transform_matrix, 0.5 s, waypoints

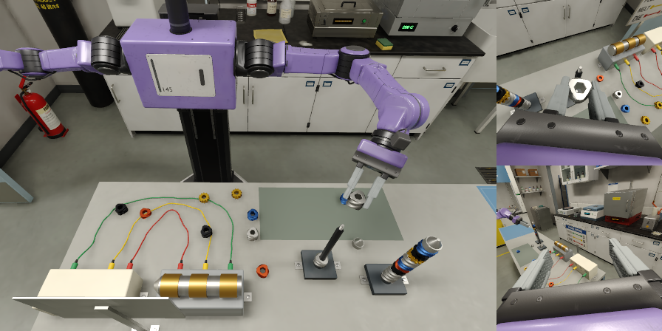R 435 -500 1259, 65 76 -7, 76 -64 9, 94. L 563 457 1084, 64 -42 -64, -55 -83 -1, 34. Base. Camera 877 216 1562, -64 0 -76, -1 100 1
right matrix: -0.026 0.758 0.651 0.435 0.114 -0.645 0.756 -0.500 0.993 0.094 -0.070 1.259; gripper: 0.094
left matrix: 0.530 -0.555 0.642 0.563 -0.361 -0.832 -0.421 0.457 0.768 -0.009 -0.641 1.084; gripper: 0.034
base: 0.000 0.000 0.000

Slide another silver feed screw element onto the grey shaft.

left matrix: 0.532 -0.556 0.638 0.611 -0.362 -0.831 -0.422 0.426 0.765 -0.006 -0.643 1.070; gripper: 0.024
base: 0.000 0.000 -0.001
